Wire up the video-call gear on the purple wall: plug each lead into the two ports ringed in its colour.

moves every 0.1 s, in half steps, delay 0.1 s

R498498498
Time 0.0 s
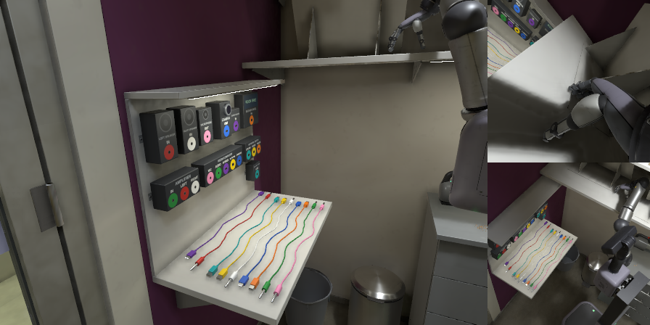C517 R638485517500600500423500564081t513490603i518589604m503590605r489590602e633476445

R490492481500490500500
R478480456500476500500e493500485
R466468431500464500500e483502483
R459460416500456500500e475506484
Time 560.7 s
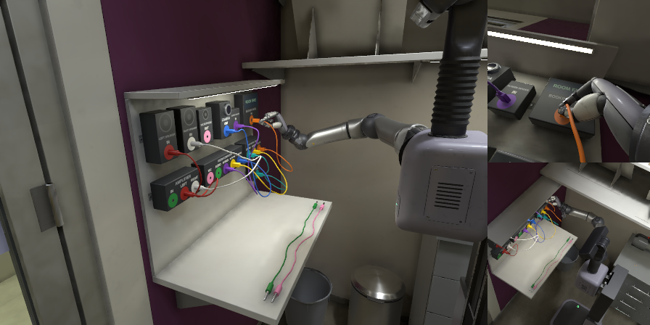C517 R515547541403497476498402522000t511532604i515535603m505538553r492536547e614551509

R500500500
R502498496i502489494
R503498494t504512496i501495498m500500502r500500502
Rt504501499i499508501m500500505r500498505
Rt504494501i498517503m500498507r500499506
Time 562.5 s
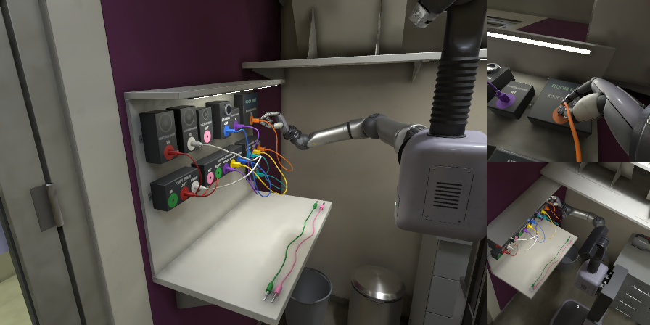C517 R516548542403497477498402522000t513532604i514547604m505537561r492534554e616551509

Rt500496501i499503502m500500501r500500501
Rt500502500i500499500
Rt501510497i501492497m500500498r500500498
Rt500499500i500500499m500501500r500501500
Ri500502501m500500501r500500501
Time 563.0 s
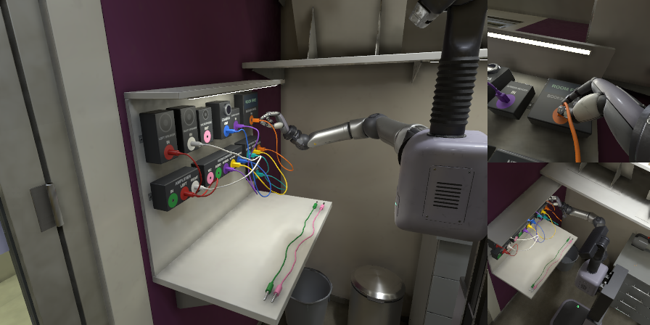C517 R516547542403497477498402522000t513532604i514547604m505537562r492534555e616551509

Rt500496501i500503501m500500501r500500501
hold
R498498498t500499500
R496498500
R492498501t500501500i499500500
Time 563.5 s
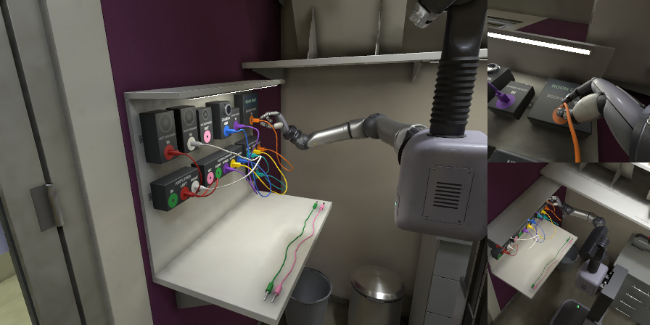C517 R516547542403497477498402522003t513528604i514550605m505537563r492534556e616551509

R490498503
R488498503
hold
Ri500499500
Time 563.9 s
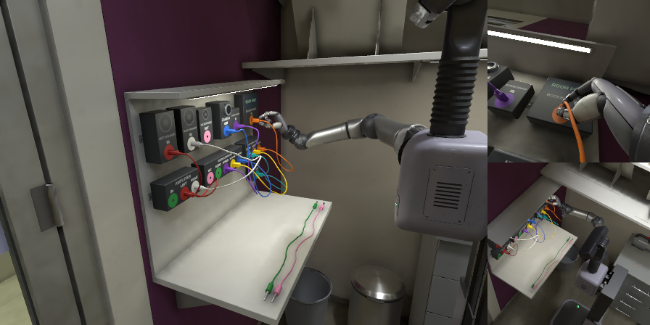C517 R515547542403497477498402522002t513529604i513550605m505537563r492534556e614551509

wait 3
R498500498t500503499i501496499
Rt500508498i501492498m500500498r500500499
Rm500500497r500500498
R494498499i501492497r500500497
R492498501t500509497i502490497m500500497
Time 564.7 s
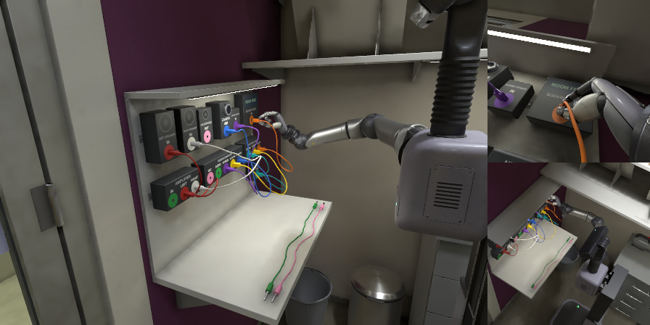C517 R515547542403497477498402522000t513530604i513549606m505537560r492534554e614551509

Rt500510496i502489496r500500498
Rt500512496i502489496m500500497r500500498
hold
Rt500514495i502487495m500500497r500500498
Rt500515495r500501498
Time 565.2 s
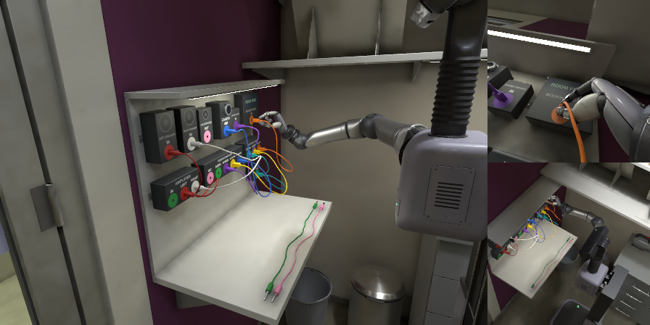C517 R515547543403497477498402522000t514530604i514547605m505537556r492534550e613551509

Rt501516494i502486494m500500498
Rt501517494i502485494m500501498r500501498
R490502499
hold
Rt501516494i502486494m500500499r500501499
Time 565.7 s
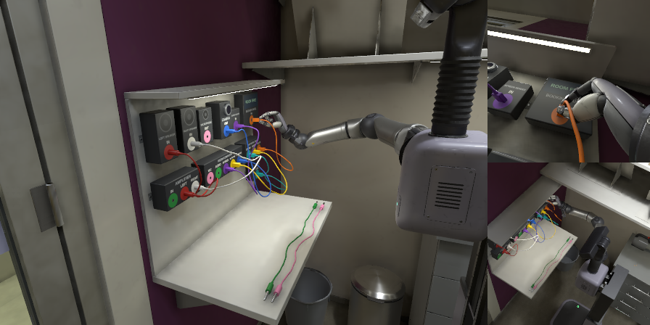C517 R515547543403496477498402522000t514532604i515546605m505538554r492535548e613551509

hold
hold
hold
hold
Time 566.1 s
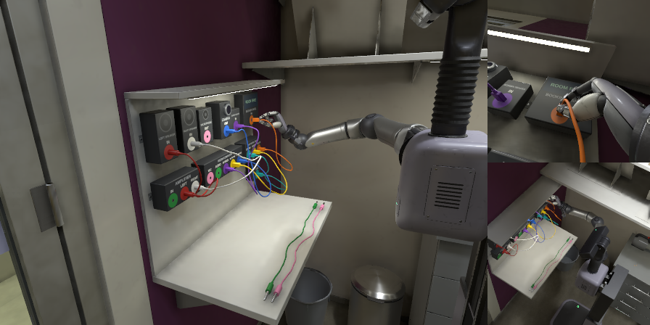C517 R515547543403496477499402522000t516533604i517546605m505538553r492536548e613551509

hold
R490504497t499517493i499483492r500500499
R488506497i500483492
R486508497t499518492
R482510498i501482491
R477514506
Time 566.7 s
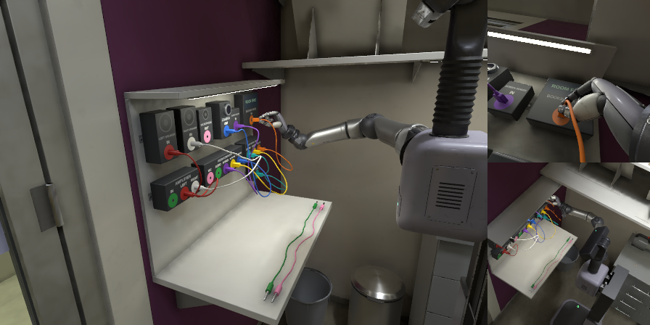C517 R515547542403496477499402521000t513534604i514547605m505538553r492536547e612551509

R475514508
hold
hold
hold
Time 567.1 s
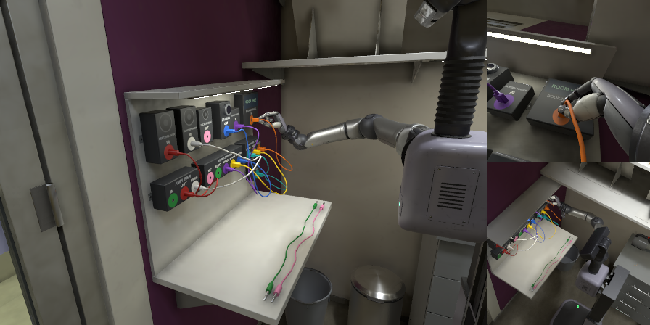C517 R515547542403495476500402521000t513534604i514546605m505538553r492536547e611552508

hold
hold
hold
R479516506
R484516505
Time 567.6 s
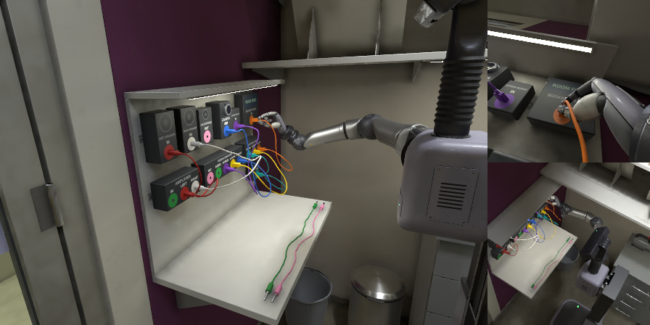C517 R513547542403495476500402521000t513533604i514546605m505538553r492536547e610552508

R482518504
R479518506
hold
hold
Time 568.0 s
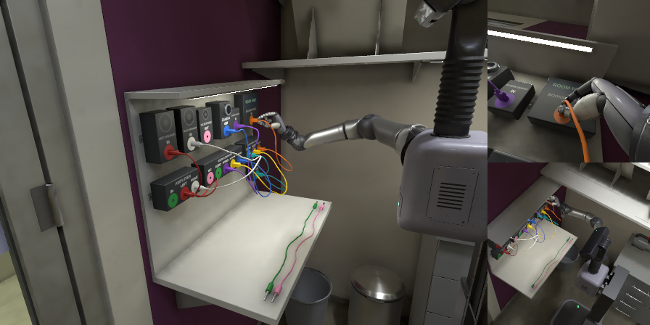C517 R513547542403495476500402521000t513533604i513547605m505538553r492536547e610552508

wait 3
R477518510
R475520510
hold
hold
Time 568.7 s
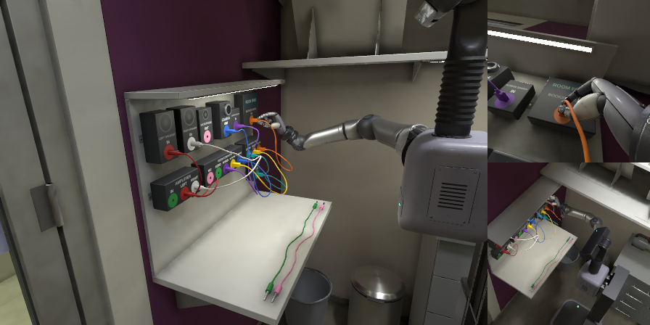C517 R513547542403494476501402521000t513533604i514547605m505538553r492536547e609552508

hold
hold
R490508503
R502500496t502516493i504482492
R504498494t501510496i502488495m500500502r500499502
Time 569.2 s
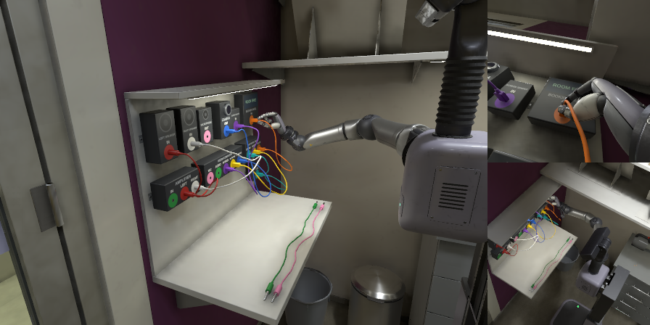C517 R513547542403495476500402521000t513534604i513547605m505538553r492536547e610552508

R504498494t500498500i500500499m500497504r500499504
Rt500490501i499509500m500499508r500500506
Rt500488501i499510500r500500506
Ri499511501r500499505
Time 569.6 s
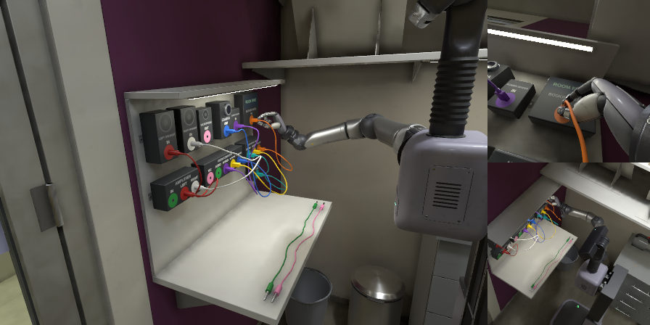C517 R514547542403497477498402522002t513529604i513551605m505536559r492535551e613551509

Rt500495500i500505500m500500502
Rt500499500i500501500
R504498498i500499500m500500501
R520498500i500499500
R540498501
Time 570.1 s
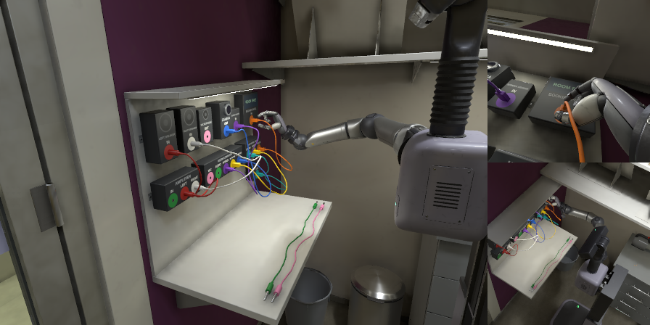C517 R514547541403497477498402522013t513522605i513558605m505536562r492534555e614551509

R560498501
R575498494
R588500481
R597498470
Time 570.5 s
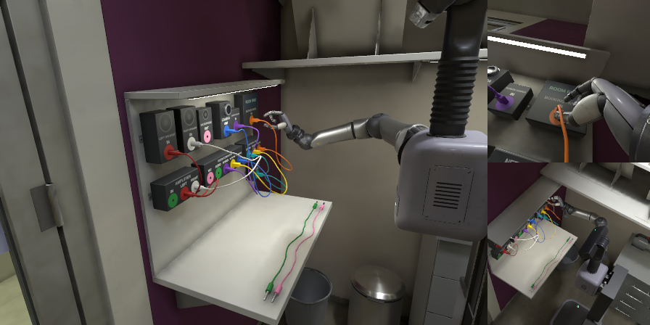C517 R521547542403497477498402522013t513522605i513557605m505536562r492534555e621551508

R604500459
R606498453
R607498445
R604498439e615536444
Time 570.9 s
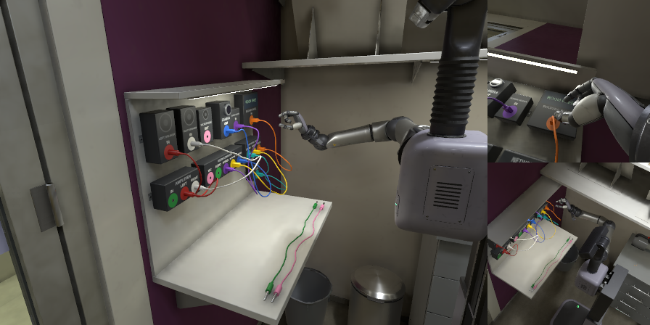C517 R536548538403497477498402522013t512522605i513557605m505536562r492534555e638555505

R602498434
R594498434
R569498450
hold
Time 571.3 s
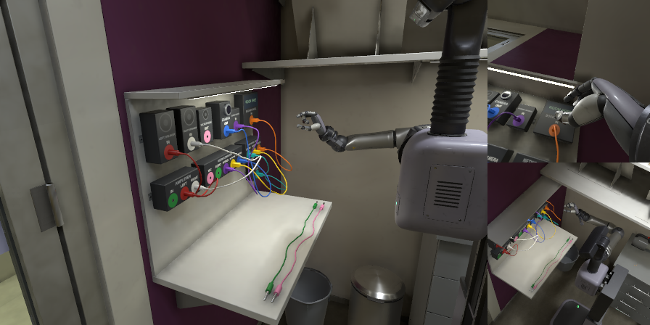C517 R552547529403497477498402522013t512522605i513557605m505536562r492534555e655560496

R515498485
hold
hold
R498500498
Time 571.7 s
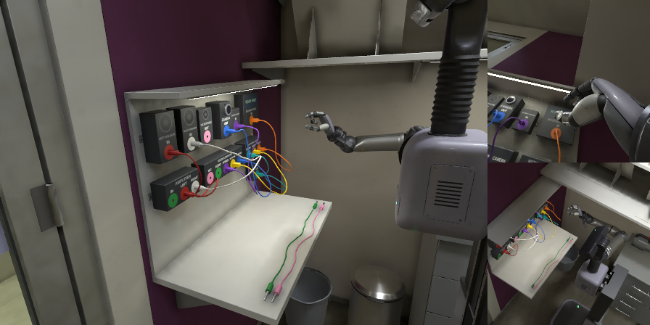C517 R557547525403497477498402522013t512522605i513557605m505536562r492534555e660562492

B500501500
B499508500
B497521500
B495536500
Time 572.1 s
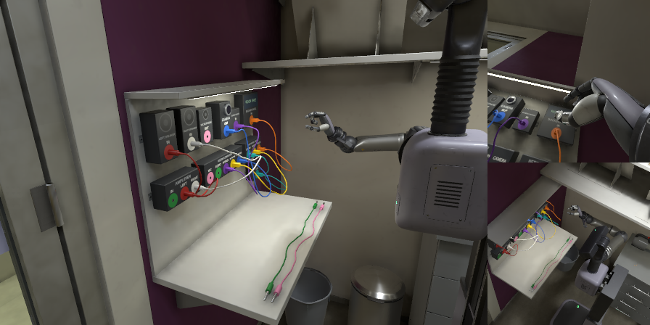C517 R557548525403497477498402522013t512522605i513557605m505536562r492534555e660562491

B493549499
B492558499
B491562499
B491561500
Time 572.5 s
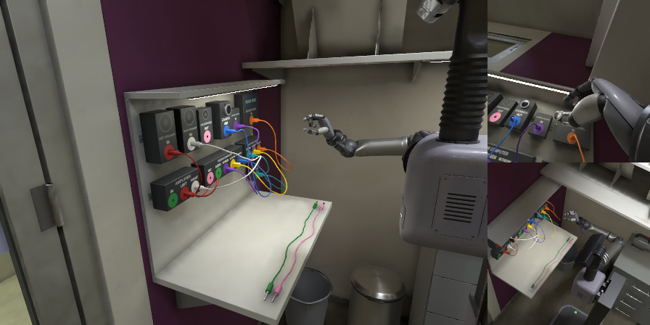C517 R551547503403497477498402521013t512522605i513557605m505536562r492534555e652562467

B492555500
B493545500
B495532499
B498517499
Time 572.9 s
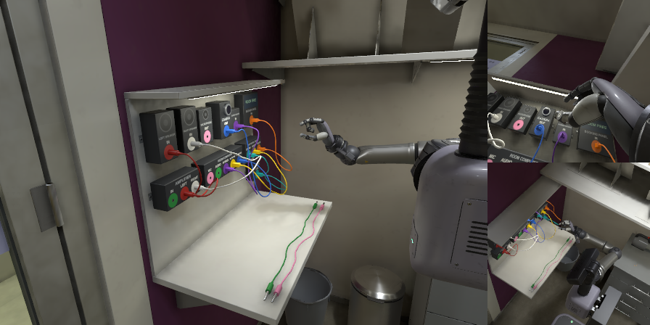C517 R545547484403497477498402521013t512522605i513557605m505536562r492534555e647562452

hold
hold
hold
hold
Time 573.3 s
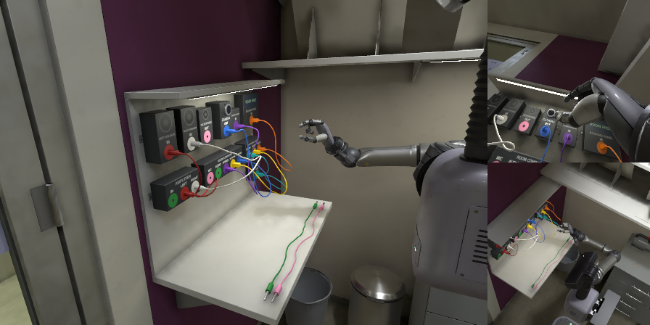C517 R544548481403497477498402522013t512522605i513557605m505536562r492534555e646562448

hold
hold
hold
hold
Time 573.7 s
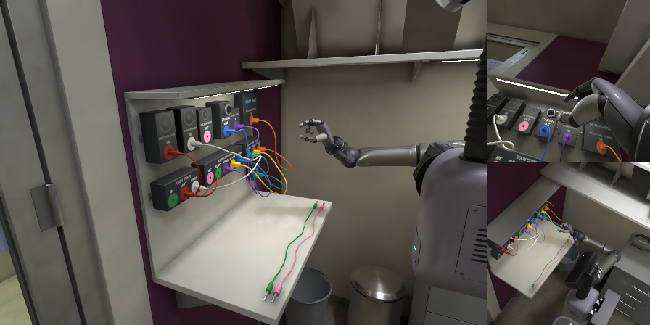C517 R543547480403497477498402522013t512522605i513557605m505536562r492534555e646562448

R496500498
R491502493498498496500
R479508490497496490500
R463518485496494480500e491484509
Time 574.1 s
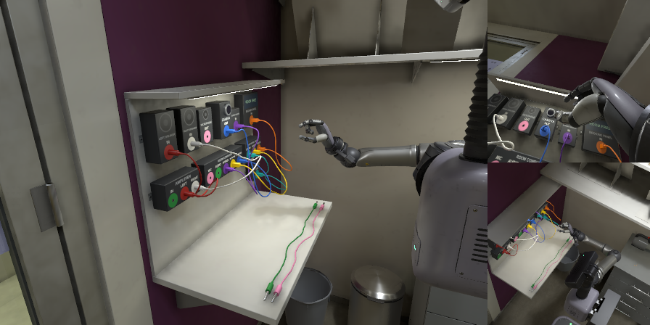C517 R543548480403498477497403522013t512522605i513557605m505536562r492534555e646562448

R448530477492492471500e487472515
R432544468489490461500e480464520
R419560457486486455500e472464526
R408576446484484446500e461470531
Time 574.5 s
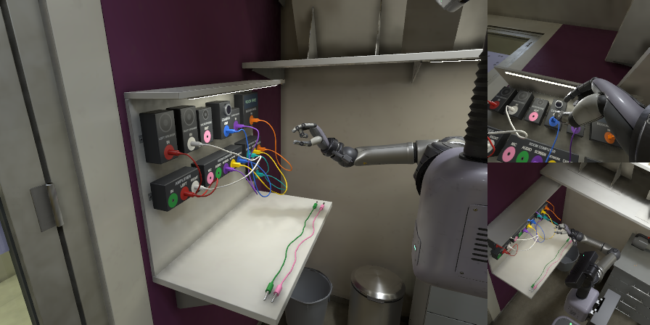C517 R537552478404508473485404525013t512522605i513557605m505536562r492534555e644559450

R403594434481484442500e453476534
R404610422479484438500
R409624408475484436500
R416636397474484434500
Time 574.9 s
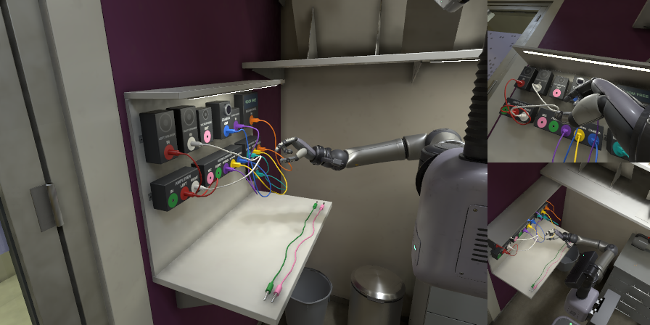C517 R523565469413532463456416531013t512522605i513557605m505536562r492534555e638555454

R429642386474486434500
R442646379471488435500e431516528
R458644376471492437500e434520522
R472638375471494441500
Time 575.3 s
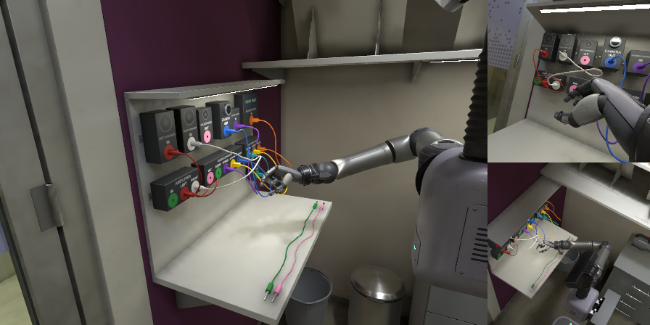C517 R512587452431553451428441536013t512522605i513557605m505536562r492534555e628555459

R486628378473496445500e455556508
R498614383474498450500e466564503
R507604390474500454500e476578494
R515600397474506456500e483578491
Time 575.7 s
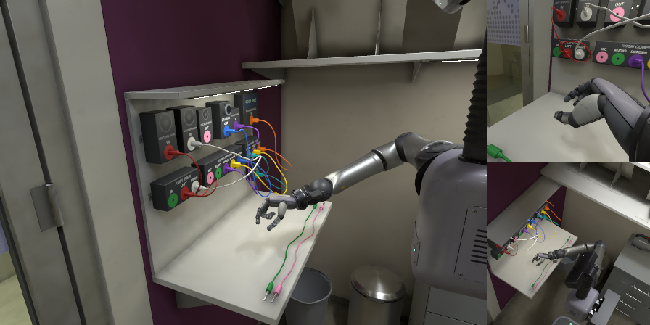C517 R509606435449563441414468540013t512522605i513557605m505536562r492534555e619560462

R517586413475510462500e489572487
R518562433482508470500e495550490
R514544451486506477500e497540490
R511528467e499524494
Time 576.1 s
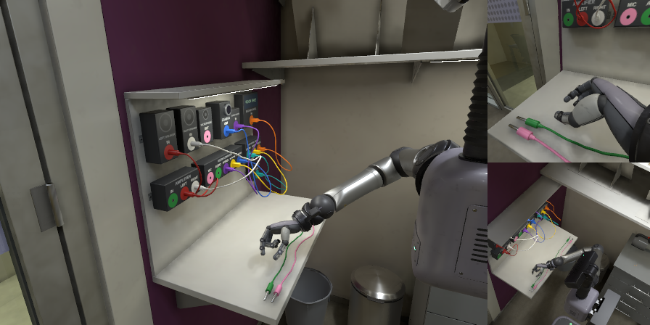C517 R512621420462564434411494545013t512522605i513557605m505536562r492534555e617572460

R506516478495502492500
hold
R501502494
hold
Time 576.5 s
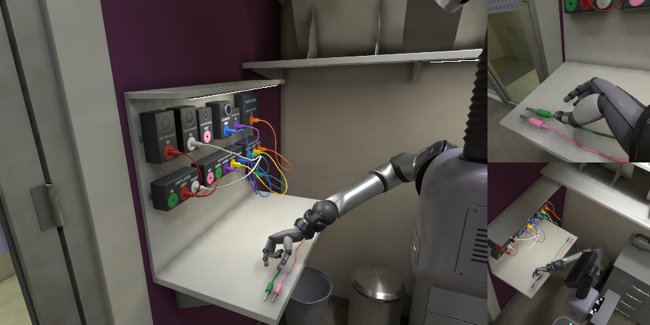C517 R513623417464564432411500546013t512522605i513557605m505536562r492534555e617574459

hold
hold
hold
R500500500
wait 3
R496500496t500501500
R488506477500496498500t500504499i500498499
R479512458500490498500t501508498i501493498m500500498r500500499
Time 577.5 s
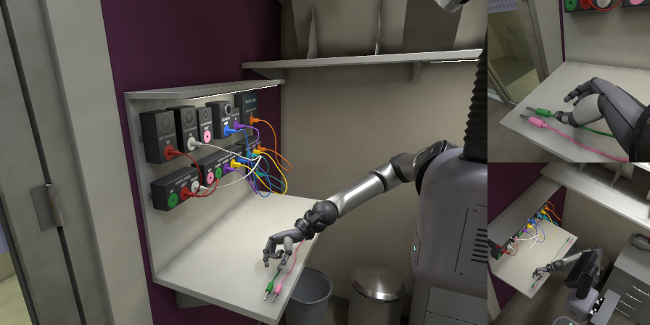C517 R513624417464564432411500546012t512522605i513557605m505536562r492534555e617574459

R474518448500488498500t500502500i500499500m499500500r500499500
R476522448500488498500t500504499i500497500m500500499r500500499
R481526458t500506498i500494499m500500498r500500497
R486526471502494500500t500496501i500501501m500500501r500500501
